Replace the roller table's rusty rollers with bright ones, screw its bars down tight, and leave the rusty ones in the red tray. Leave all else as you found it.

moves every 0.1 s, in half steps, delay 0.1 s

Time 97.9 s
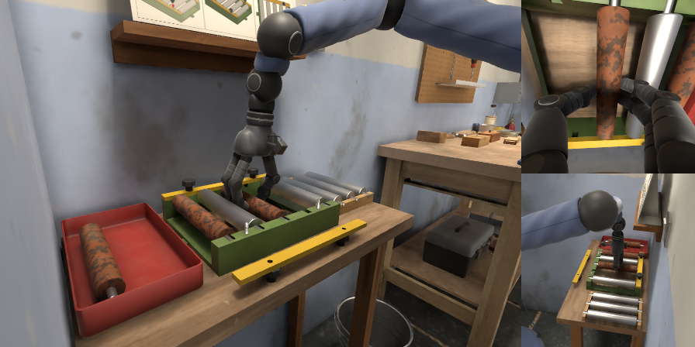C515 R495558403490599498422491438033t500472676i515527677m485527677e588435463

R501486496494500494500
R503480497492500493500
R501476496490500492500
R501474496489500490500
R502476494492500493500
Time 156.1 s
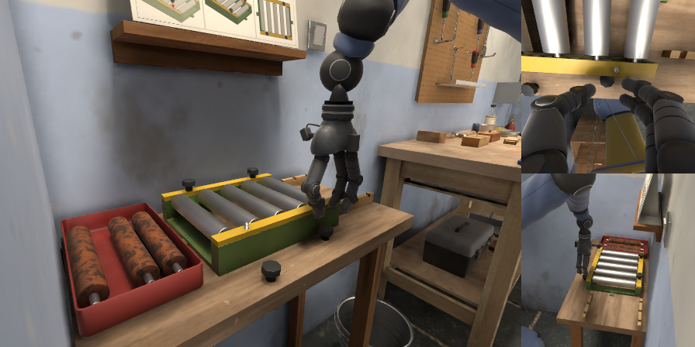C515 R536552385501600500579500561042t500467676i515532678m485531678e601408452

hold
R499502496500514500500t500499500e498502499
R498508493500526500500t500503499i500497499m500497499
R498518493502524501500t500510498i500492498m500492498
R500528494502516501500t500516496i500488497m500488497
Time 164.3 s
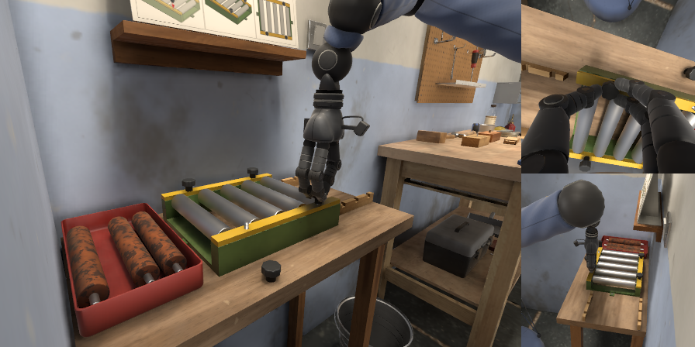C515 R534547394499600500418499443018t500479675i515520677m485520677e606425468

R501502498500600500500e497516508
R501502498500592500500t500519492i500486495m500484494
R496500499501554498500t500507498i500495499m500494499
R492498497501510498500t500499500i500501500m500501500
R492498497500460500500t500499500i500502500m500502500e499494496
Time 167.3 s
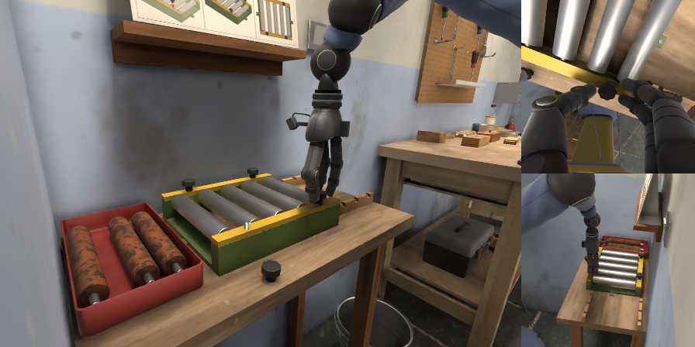C515 R533547394499600500538500592039t500468676i515530678m485529678e607410458

R501498498500404500500
R501498498500404500500e503490492
R499498497500404500500
R499498497500412500500t500504500i500496500m500495500e501490492
R501498498500442500500t500511500i500489500m500489500
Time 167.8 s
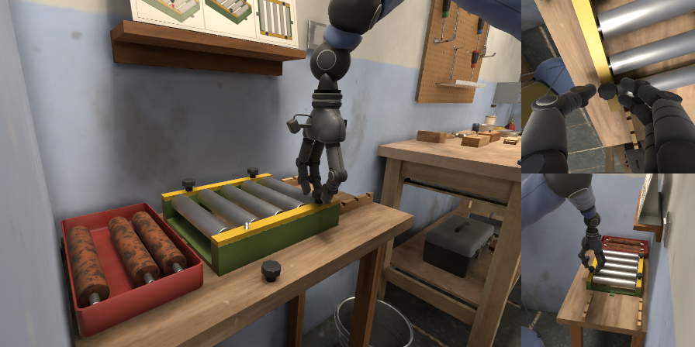C515 R533547394499600500453500588038t500469676i515530678m485529678e607406455

R501496496500474500500t500511500i500489500m500489500
R501498498t500499500i500501500m500501500
Rt500505497i500500498m500499498
Rt500516493i500492496m500491496
Rt500527488i500482493m500482493
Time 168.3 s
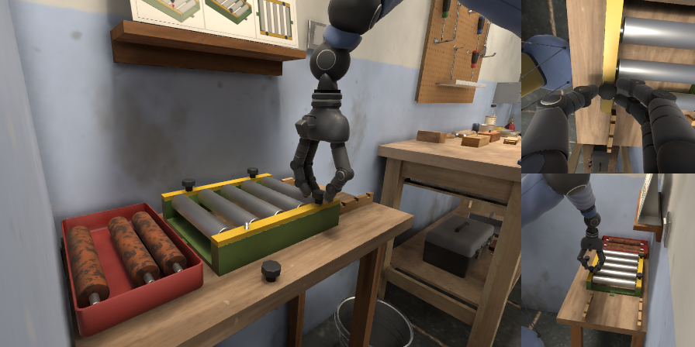C515 R533547394500600499437500578026t500474676i515522677m485521677e607406454

R500496500502500501500
R498496499502510501500t500527488i500485495m500483494
R498496499500544500500
R500496500500580500500i500486495e502514513
R500496500500598500500
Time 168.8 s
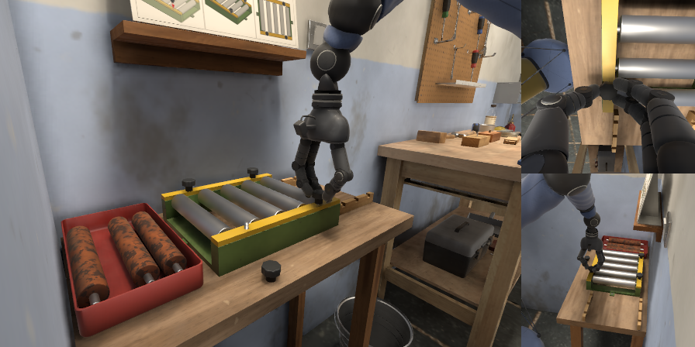C515 R533548393500600499454500589019t500476675i515517676m485518676e607407456

R500496500500600500500e501516515
R500496500500600500500
R500496500502600501500
R502496501500600500500e502516513
R503496499500600500500
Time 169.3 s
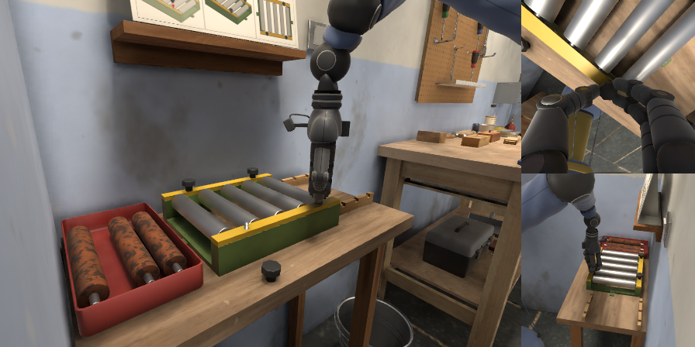C515 R533548393499600500541500591019t500476675i515517676m485518676e607411459

R503496499500600500500
R503496499500600500500e502518513
R503496499500602500500
R501496498500600500500e500516513
R501496496500600500500
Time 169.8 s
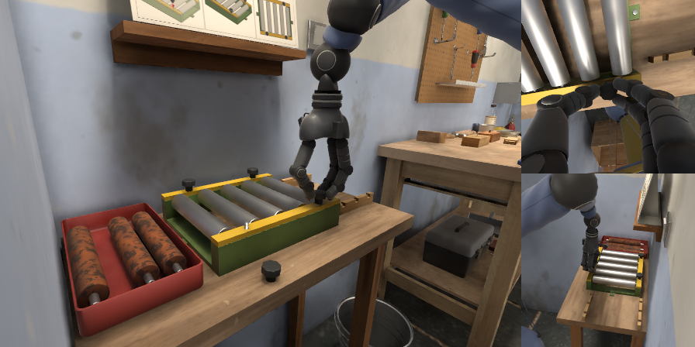C515 R533548394500600500599500515019t500476675i515517676m485518676e606415461

R501496496500600500500e499514510
R501496496500598500500
R501496496502598501500t500526489m500482493
R501496496502598501500e501516511
R501496496500598500500
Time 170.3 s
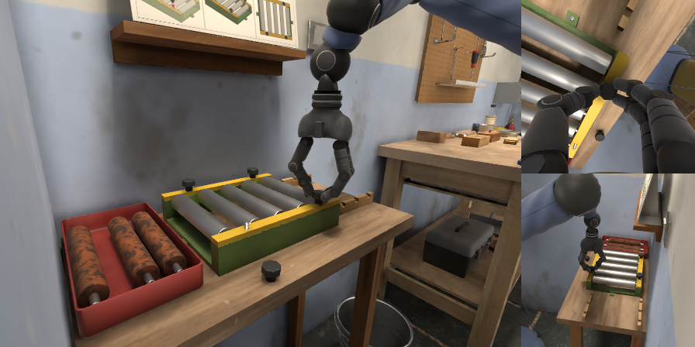C515 R533548394500600500578500438019t500477675i515517676m485518676e605418464

R499496496500598500500e501514511
R499496496500598500500
R499496496502598501500e499514510
R499496496502598501500
R497496495500598500500e499514508
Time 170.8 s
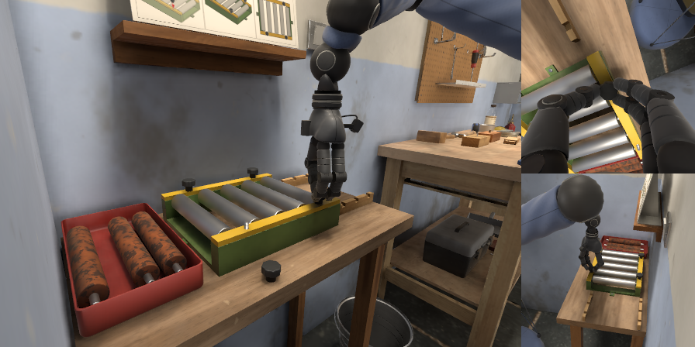C515 R533548394500600500499500400019t500477676i515517676m485518677e605422466

R497496497499598502500
R497496497500598500500e499514510
R497496497500598500500
R497496497500598500500e497514508
R496496499502598501500
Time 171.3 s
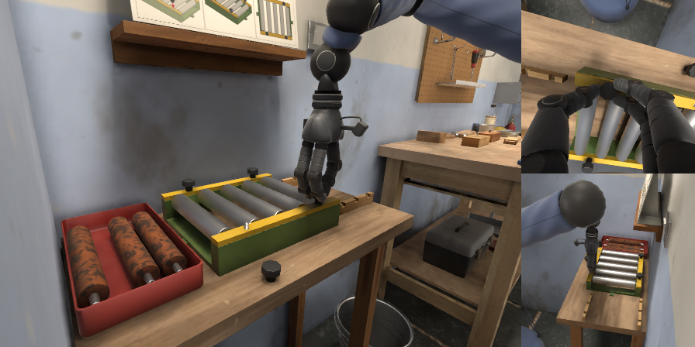C515 R533548393500600499421499439019t500476676i515517676m485518677e605425468

R496496499500598500500e500514506
R496496499500586500500t500517493i500490496m500488495
Rt500504498i500498499m500497499
R498496499500498500500t500499500i500501500m500501500
R498496499500450500500t500499500i500503500m500503500
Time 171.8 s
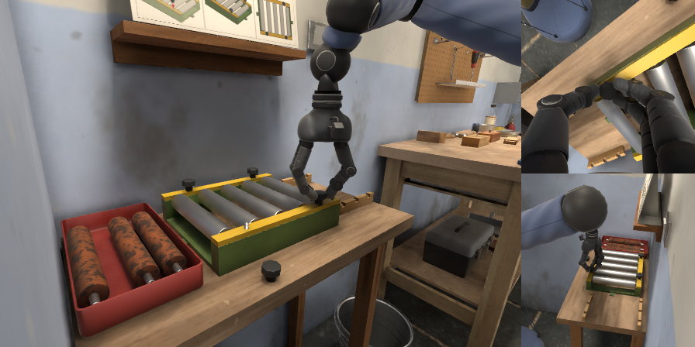C515 R533548393500600500400500498021t500474676i515517676m485518677e604427469

R499498497500418500500t500498500i500504500m500504500e503490497
R501498498502404501500t500496499i500507500m500507500
R501498496502402501500t500495500i500508501m500508501e504488495
R501498496500402500500t500497500
R501496496500402500500t500499501i500504502m500504501e505490497
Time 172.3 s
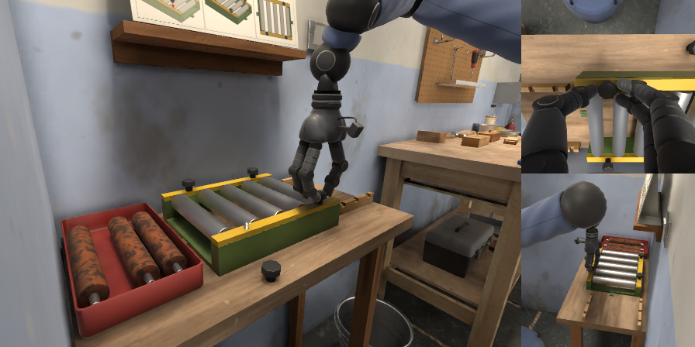C515 R533548393500600500429500430035t500469676i515526676m485526677e604424467

R501496498500404500500
R501498498500404500500i500502501e504490495
R501500496500404500500m500501500
R501496496502404501500e504490495
R503496499502404501500
